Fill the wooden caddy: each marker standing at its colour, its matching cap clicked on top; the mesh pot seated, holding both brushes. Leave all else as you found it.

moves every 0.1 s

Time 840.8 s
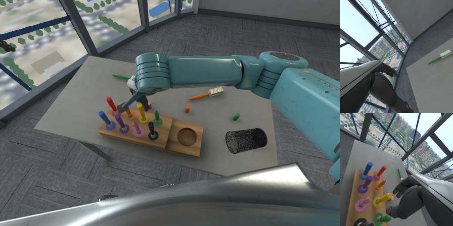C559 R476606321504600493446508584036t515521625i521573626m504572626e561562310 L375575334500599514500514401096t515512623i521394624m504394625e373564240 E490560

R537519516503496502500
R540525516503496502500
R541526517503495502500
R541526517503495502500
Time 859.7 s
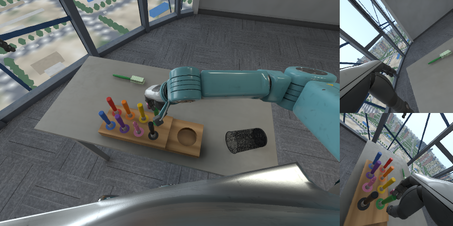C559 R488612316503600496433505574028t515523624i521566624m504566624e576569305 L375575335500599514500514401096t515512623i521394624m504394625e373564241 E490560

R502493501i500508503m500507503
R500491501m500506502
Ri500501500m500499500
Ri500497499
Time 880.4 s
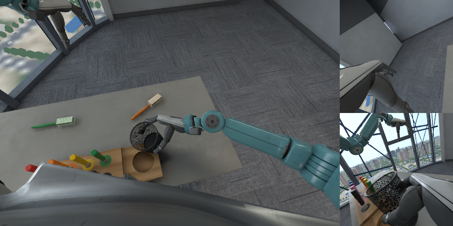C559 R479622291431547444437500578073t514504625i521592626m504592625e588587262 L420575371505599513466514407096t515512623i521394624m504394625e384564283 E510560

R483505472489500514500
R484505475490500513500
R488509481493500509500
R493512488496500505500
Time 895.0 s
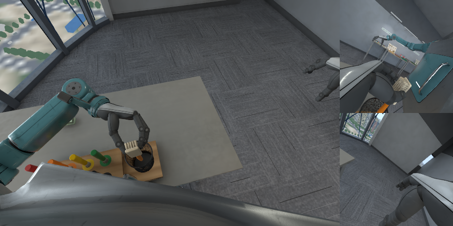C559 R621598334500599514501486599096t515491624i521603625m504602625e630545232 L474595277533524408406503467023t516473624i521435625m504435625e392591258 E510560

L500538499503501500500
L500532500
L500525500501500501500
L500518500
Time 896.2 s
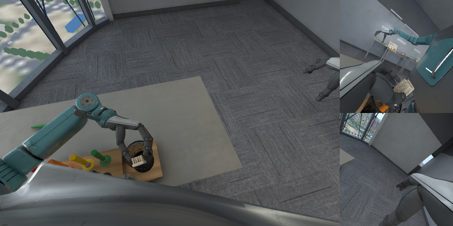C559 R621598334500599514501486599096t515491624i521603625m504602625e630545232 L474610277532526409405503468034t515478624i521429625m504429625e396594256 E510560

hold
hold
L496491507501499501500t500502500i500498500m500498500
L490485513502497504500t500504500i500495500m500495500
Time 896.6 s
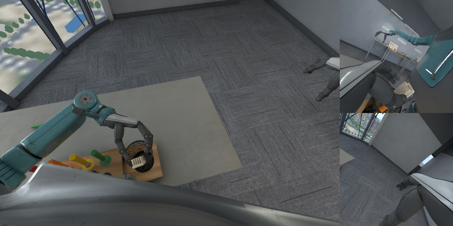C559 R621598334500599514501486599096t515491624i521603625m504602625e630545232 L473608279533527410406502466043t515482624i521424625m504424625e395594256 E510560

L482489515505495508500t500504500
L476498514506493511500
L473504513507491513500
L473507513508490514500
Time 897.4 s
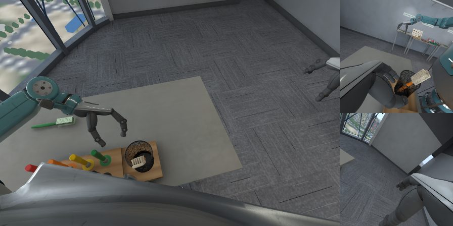C559 R621598334500599514501486599096t515491624i521603625m504602625e631545232 L452611291537559428421479442050t515485624i521421625m504420625e378577253 E510560

L473507513508491514500
L473507513508491515500
L473507512508491515500
L474508512508491514500
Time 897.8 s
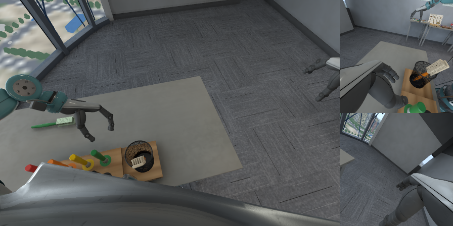C559 R621598334500599514501486599096t515491624i521603625m504602625e630545232 L440615297532574441436471429050t515485624i521421625m504420625e371567249 E510560

L474508512508491514500e493486491
L474507512507491514500
L474507512508491514500
L474508513508491514500
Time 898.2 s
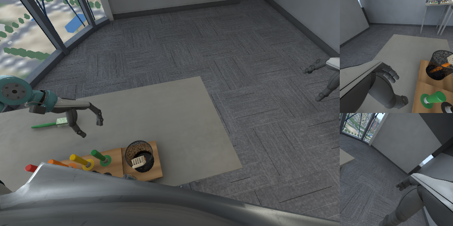C559 R621598334500599514501486599096t515491624i521603625m504602625e630545232 L429619303523586454452468418050t515485624i521421625m504420625e368561245 E510560

L474508512508491515500
L474508512508490515500
L475508512508490514500
L475508513508491514500
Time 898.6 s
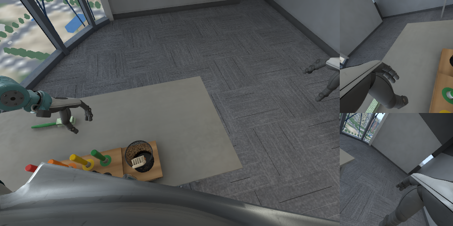C559 R621598334500599514501486599096t515491624i521603625m504602625e630545232 L417623309510594466471470409050t515485624i521421625m504420625e368560242 E510560

L474508513508491515500
L474508512508491515500
L475509512508491514500
L475509512508491514500
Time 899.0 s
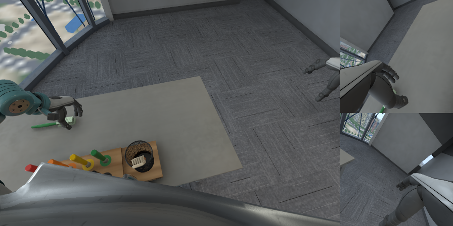C559 R621598334500599514501486599096t515491624i521603625m504602625e630545232 L406626315493597478489477403050t515485624i521421625m504420625e368562241 E510560

L475509513508491515500
L475509513508491515500
L475509513508491514500
L475509513508491514500
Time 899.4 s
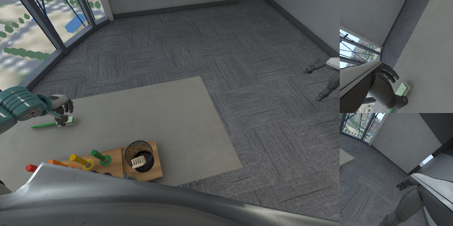C559 R621598334500599514501486599096t515491624i521603625m504602625e630545232 L394630321476596487507488401050t515485624i521421625m504420625e370566241 E510560

L475509512508491514500
L478509511507492513500
L484511508505494510500
L491513505503497506500
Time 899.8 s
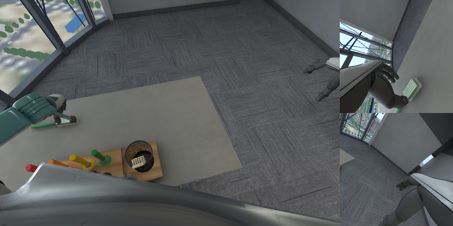C559 R621598334500599514501486599096t515491624i521603625m504602625e630545232 L385634325461592492518499402050t515485624i521421625m504420625e374573242 E510560

L496510503
hold
hold
hold
L502487502501501499500
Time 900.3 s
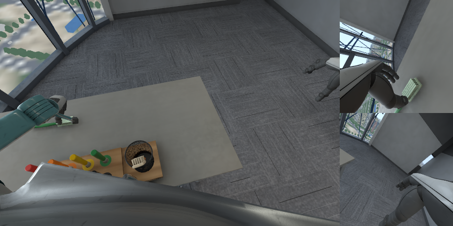C559 R621598334500599514501486599096t515491624i521603625m504602625e630545232 L385636326460591492518500402050t515485624i521421625m504420625e375575242 E510560

L505475507501503498500
L514470518501507495500e491484514
L522471529502510492500
L527471536502513490500
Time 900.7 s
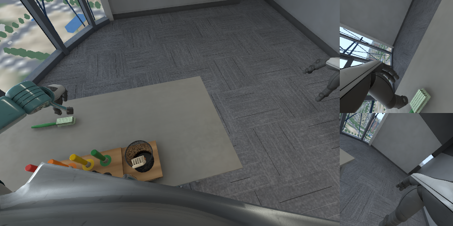C559 R621598334500599514501486599096t515491624i521603625m504602625e630545232 L390625333466594498509501400050t515485624i521421625m504420625e372569247 E510560

L528471538502514489500
L528471539503514489500
L528472539503514489500
L528473539503514489500
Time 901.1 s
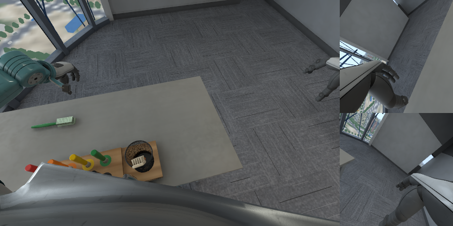C559 R621598334500599514501486599096t515491624i521603625m504602625e630545232 L403613350481598506489504401050t515485624i521421625m504420625e374568259 E510560

L528473539503514489500
L528473537503513489500
L526475535503512490500
L520480528502510492500
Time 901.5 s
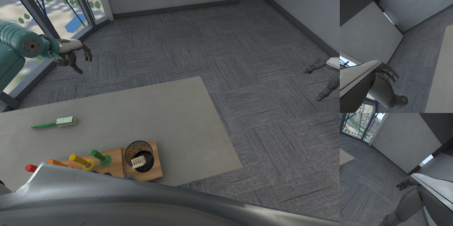C559 R621598334500599514501486599096t515491624i521603625m504602625e630545232 L415602366498599512471511405050t515485624i521421625m504420625e380569272 E510560

L514485520502507494500
L508492510501504497500
hold
hold
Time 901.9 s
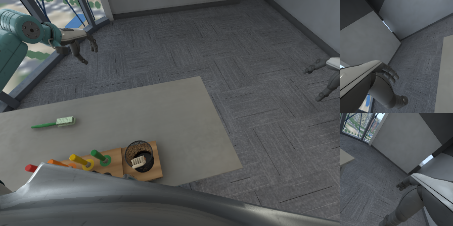C559 R621598334500599514501486599096t515491624i521603625m504602625e630545232 L420598371505599513465514407050t515485624i521421625m504420625e383570278 E510560

L499500500
hold
hold
L499500500
hold
L499500500
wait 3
L497493496500498501500
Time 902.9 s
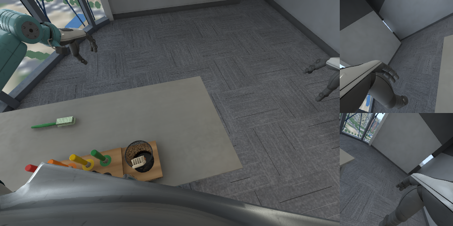C559 R621598334500599514501486599096t515491624i521603625m504602625e630545232 L419598371504599513465514407050t515485624i521421625m504420625e383570277 E510560

L493488490499496502500
L486500480499493505500
L480518472498491508500
L477528468498489509500
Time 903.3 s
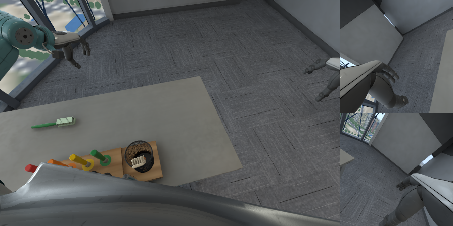C559 R621598334500599514501486599096t515491624i521603625m504602625e630545232 L413598363496599512474510404050t515485624i521421625m504420625e378567271 E510560

L476530467498488509500
L476531467497488509500
L476531467497488509500
L475532467497488509500
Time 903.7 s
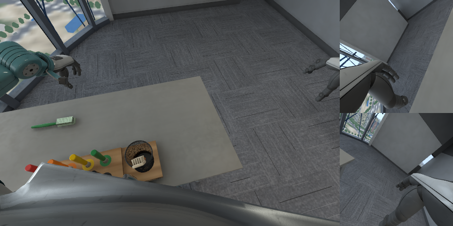C559 R621598334500599514501486599096t515491624i521603625m504602625e630545232 L403611349482598506490505401050t515485624i521421625m504420625e372564259 E510560

L475531467497488510500
L476531466498488510500
L476531467498488510500
L476530468497489509500
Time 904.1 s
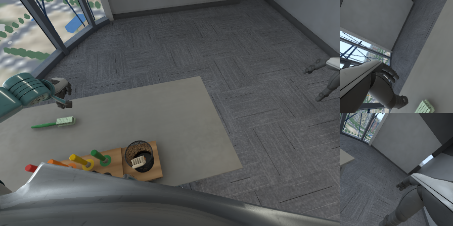C559 R621598334500599514501486599096t515491624i521603625m504602625e630545232 L391625335468595499507502400050t515485624i521421625m504420625e371566249 E510560

L479528472497490508500
L485525480498492506500
L492521489
L497512496500498501500
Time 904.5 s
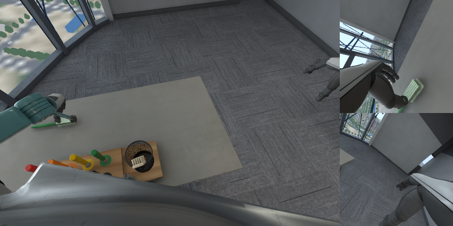C559 R621598334500599514501486599096t515491624i521603625m504602625e630545232 L384635326461592493518500402050t515485624i521421625m504420625e373571244 E510560

hold
hold
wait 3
L501500500
hold
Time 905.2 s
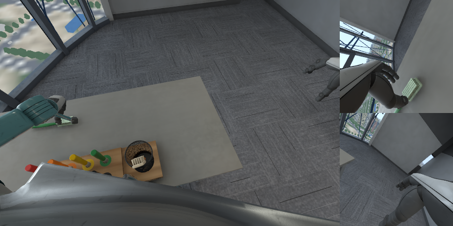C559 R621598334500599514501486599096t515491624i521603625m504602625e630545232 L384636326460591493519500402050t515485624i521421625m504420625e373572243 E510560

hold
hold
L502487503500502499500
L505475507500503498500
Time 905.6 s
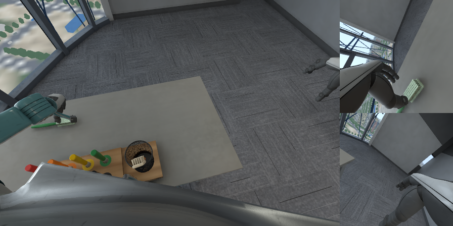C559 R621598334500599514501486599096t515491624i521603625m504602625e631545232 L385632327461592493517500401050t515485624i521421625m504420625e373571244 E510560

L513470518501507495500
L522471529502511492500
L527470536503513490500
L529471538503514489500
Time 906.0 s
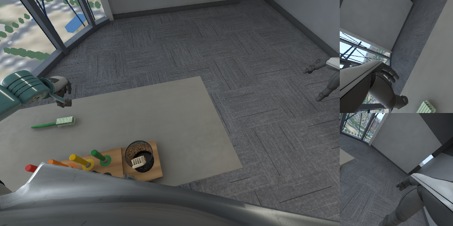C559 R621598334500599514501486599096t515491624i521603625m504602625e630545232 L395620339472596501502502400050t515485624i521421625m504420625e371566250 E510560

L529472539502514489500
L528472539502514489500
L528473539503514489500
L528473539503514489500
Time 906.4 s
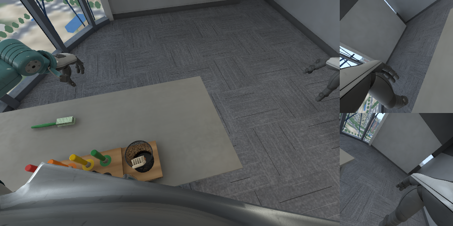C559 R621598334500599514501486599096t515491624i521603625m504602625e630545232 L408609356488599508482506402050t515485624i521421625m504420625e374566262 E510560

L528473538503513489500
L526475535503512490500
L520480528503510492500
L514485520502507494500
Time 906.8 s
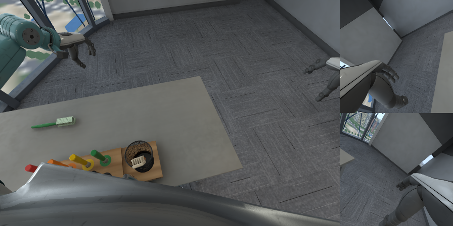C559 R621598334500599514501486599096t515491624i521603625m504602625e630545232 L418599369503599513467513406050t515485624i521421625m504420625e381568275 E510560

L507491510501504497500
L503497503
hold
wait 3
L499500500
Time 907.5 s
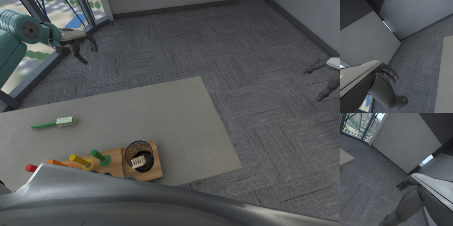C559 R621598334500599514501486599096t515491624i521603625m504602625e630545232 L420598371505599513465514407050t515485624i521421625m504420625e383569277 E510560

L499501500
hold
hold
hold
L497492496500498501500
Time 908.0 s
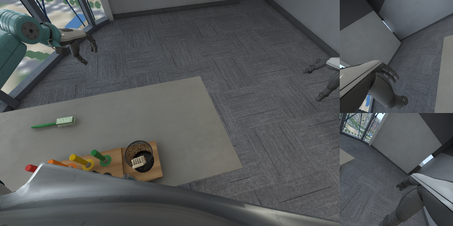C559 R621598334500599514501486599096t515491624i521603625m504602625e630545232 L419598371505599513465514407050t515485624i521421625m504420625e383569277 E510560

L493487490499496502500
L486500481499493505500
L480518473498490508500
L477528468498489509500
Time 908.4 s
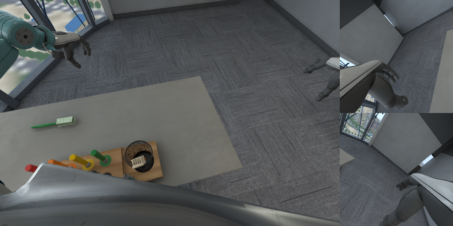C559 R621598334500599514501486599096t515491624i521603625m504602625e630545232 L414598364496599511474510404050t515485624i521421625m504420625e377566271 E510560

L476530467498488509500
L476531466497488509500
L476531466497488509500
L475532467497488510500
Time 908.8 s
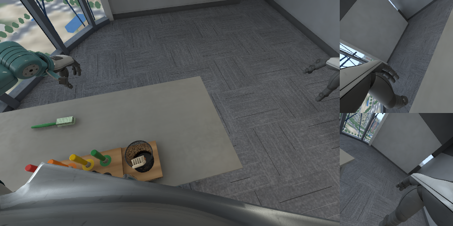C559 R621598334500599514501486599096t515491624i521603625m504602625e630545232 L403611349482598506490505401050t515485624i521421625m504420625e371562259 E510560

L475532467497488510500
L475531467498488509500e499507478
L476531467498488509500e501510479
L477530468497489509500e502511481
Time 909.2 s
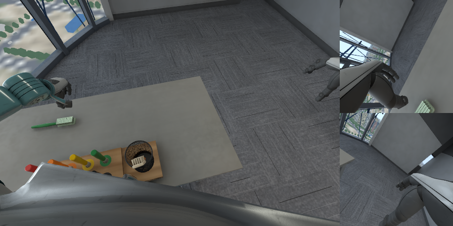C559 R621598334500599514501486599096t515491624i521603625m504602625e631545232 L391625335468595499507502400050t515485624i521421625m504420625e370564250 E510560

L479528472497490509500e503511484
L485524480498493506500
L492520489499496503500
L497513495
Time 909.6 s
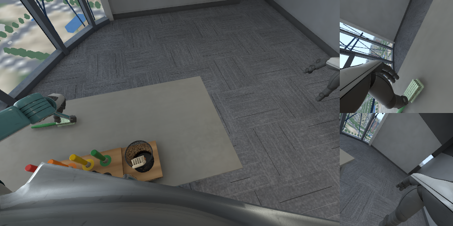C559 R621598334500599514501486599096t515491624i521603625m504602625e631545232 L385635326461592493518500402050t515485624i521421625m504420625e372569245 E510560

L499505499500499501500
hold
hold
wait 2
L501499501
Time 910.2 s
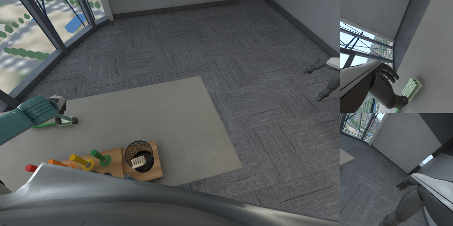C559 R621598334500599514501486599096t515491624i521603625m504602625e630545232 L384636325460591492519500402050t515485624i521421625m504420625e372570245 E510560

hold
hold
hold
L502488502500502499500
L505475507500503497500
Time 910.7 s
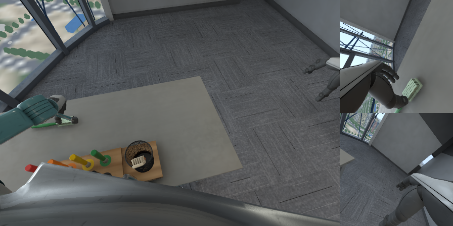C559 R621598334500599514501486599096t515491624i521603625m504602625e631545232 L385634326460592493518500402050t515485624i521421625m504420625e372569245 E510560

L513470518501507494500
L522471529502511492500
L527471536503513490500
L528471538503513489500
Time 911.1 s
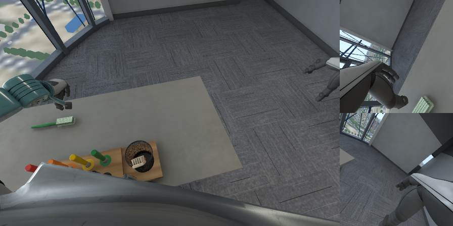C559 R621598334500599514501486599096t515491624i521603625m504602625e630545232 L393622337470595500504501400050t515485624i521421625m504420625e370564251 E510560

L529472539503514489500
L529472539503514489500
L529472539503514489500
L528472539503514489500
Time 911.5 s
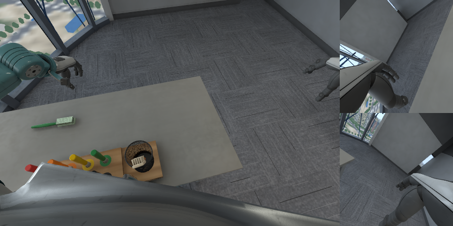C559 R621598334500599514501486599096t515491624i521603625m504602625e630545232 L406610354486599508484506401050t515485624i521421625m504420625e373565262 E510560

L527473538503513490500
L525475535503512490500
L521480528502510492500
L515485520502508494500
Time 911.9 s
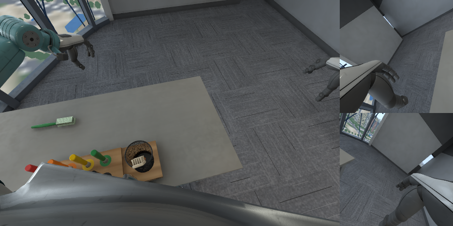C559 R621598334500599514501486599096t515491624i521603625m504602625e630545232 L417600368502599512469512406050t515485624i521421625m504420625e380568275 E510560

L508492510
L502497503
L499500500500500500500
hold
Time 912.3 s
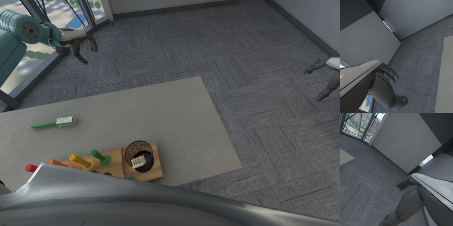C559 R621598334500599514501486599096t515491624i521603625m504602625e630545232 L420597371505599513465514407050t515485624i521421625m504420625e382568277 E510560

hold
hold
L500500500
L498496498500499501500
L496489494500498502500
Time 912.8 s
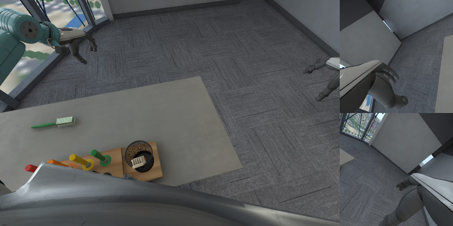C559 R621598334500599514501486599096t515491624i521603625m504602625e630545232 L419596370504599513466514407050t515485624i521421625m504420625e382568277 E510560

L490493486499495504500
L483509476498491506500
L478524470498489508500
L476530467498489509500
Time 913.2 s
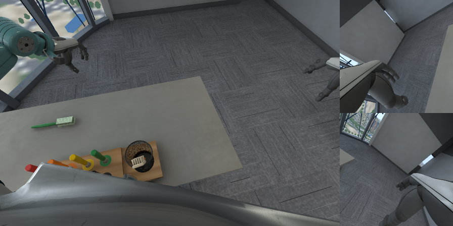C559 R621598334500599514501486599096t515491624i521603625m504602625e631545232 L411601360493599511477509403050t515485624i521421625m504420625e376564269 E510560

L476531467497488509500
L476531467497488509500
L475531467498488509500
L475531466498488510500
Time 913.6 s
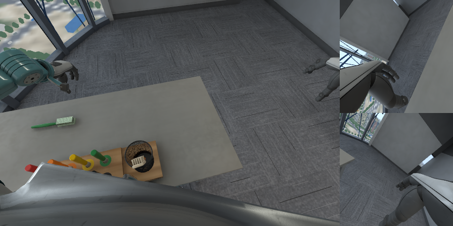C559 R621598334500599514501486599096t515491624i521603625m504602625e630545232 L400614346478597505494504400050t515485624i521421625m504420625e370560258 E510560

L475531466497488510500
L476532467497488509500
L477531468497488509500
L477529469498488509500
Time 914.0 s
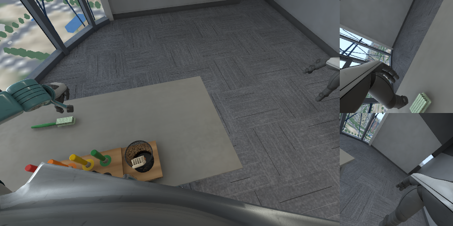C559 R621598334500599514501486599096t515491624i521603625m504602625e631545232 L389627332465594497511501401050t515485624i521421625m504420625e369562251 E510560

L481526476498491507500
L489523485498495505500
L495517493499497502500
L499508498500499501500
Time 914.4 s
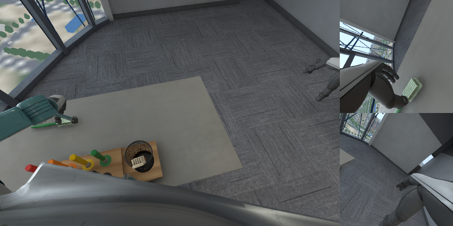C559 R621598334500599514501486599096t515491624i521603625m504602625e630545232 L385636326460591492519500402050t515485624i521421625m504420625e371567246 E510560

hold
hold
L500508500
L500517500
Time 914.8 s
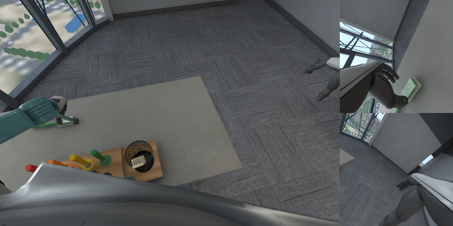C559 R621598334500599514501486599096t515491624i521603625m504602625e630545232 L384638326460591493519500402050t515485624i521421625m504420625e372568246 E510560

L500523500
L500522500
L500517499
L500511500
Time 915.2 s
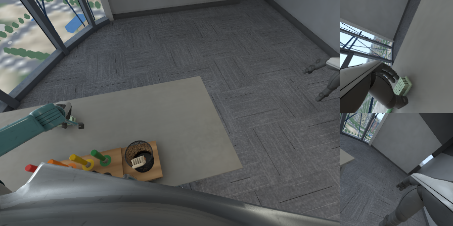C559 R621598334500599514501486599096t515491624i521603625m504602625e630545232 L385646326460591492519500402050t515485624i521421625m504420625e375574245 E510560

L500505500
hold
hold
L500500500t500496500i500502500m501502500
Lt500490500i500508500m501508500
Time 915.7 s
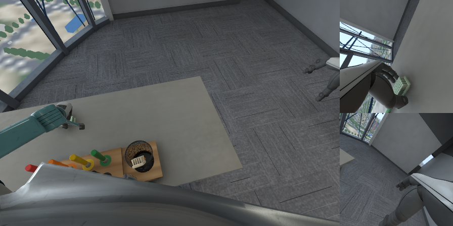C559 R621598334500599514501486599096t515491624i521603625m504602625e630545232 L385647326460591493518500402049t515485624i521421625m504421625e376575245 E510560

Lt500487500i500512500m500511500
Lt500489500i500511500m500511500
Lt500497500i500505500m500505500
Lt501497499m500501500
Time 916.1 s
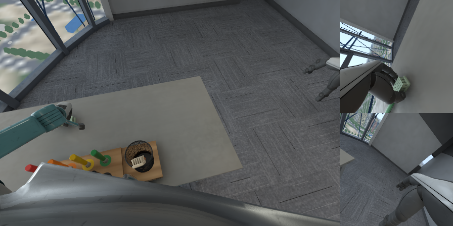C559 R621598334500599514501486599096t515491624i521603625m504602625e630545232 L385647326460591493518500402026t515473625i521432625m504432625e376575245 E510560

Lt501491497i500505498m500501499
Lt501486496i500508498m500503499
hold
Lt501488497i499509498m500505499
